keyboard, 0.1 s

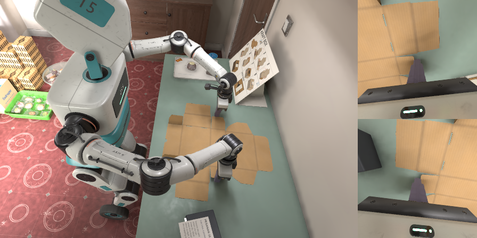R 217 890 372, -1 100 -8, 11 8 99, 0. L 257 890 744, 1 100 7, 11 -7 99, 0. Base. Camera 927, 4 78 62, 100 -5 0

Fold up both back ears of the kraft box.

R> f7 s6 L> d1 f7 w6
